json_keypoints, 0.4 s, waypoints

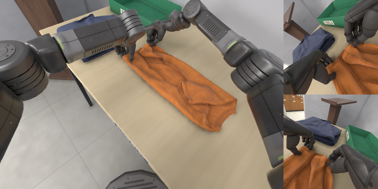R 710 -152 30, -12 37 -92, 84 53 10, 0, tips 16 47 121, 20 59 126, 4 54 124, -13 51 122, -28 53 110. L 657 -41 15, -1 -4 -100, -97 -26 2, 30, tips 15 -27 123, 21 -69 125, 4 -73 125, -13 -71 122, -28 -73 109. Base. Head -9 46. Camera 160 -14 442, 55 -10 -83, -15 -99 3
{"right": {"points": [724.4, -196.1, 141.0, 701.1, -157.5, 29.3, 717.9, -146.9, 31.3], "thumb": [15.9, 46.8, 121.1], "index": [19.9, 58.5, 125.5], "middle": [4.2, 54.0, 123.9], "ring": [-12.6, 51.2, 121.9], "little": [-27.9, 53.1, 109.7]}, "left": {"points": [658.4, -36.7, 135.4, 632.9, -47.6, 16.1, 680.7, -35.0, 14.9], "thumb": [15.4, -26.8, 123.1], "index": [20.8, -69.3, 124.7], "middle": [4.0, -73.3, 124.9], "ring": [-12.6, -71.1, 121.7], "little": [-27.5, -73.1, 109.4]}, "base": [0.0, 0.0, 0.000], "head": [-0.149, 0.798]}

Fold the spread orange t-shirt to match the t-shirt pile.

{"right": {"points": [724.8, -196.1, 141.0, 701.4, -157.7, 29.2, 718.5, -146.8, 31.3], "thumb": [18.7, 67.0, 110.1], "index": [19.6, 40.6, 118.3], "middle": [4.9, 48.9, 121.7], "ring": [-12.6, 52.0, 121.9], "little": [-27.8, 53.1, 109.7]}, "left": {"points": [657.7, -36.5, 132.4, 642.2, -44.6, 12.7, 670.6, -37.0, 12.2], "thumb": [15.9, -37.5, 121.4], "index": [20.8, -62.2, 123.5], "middle": [4.0, -66.6, 123.3], "ring": [-12.6, -64.1, 121.7], "little": [-27.6, -66.2, 109.4]}, "base": [0.1, -0.1, 0.000]}
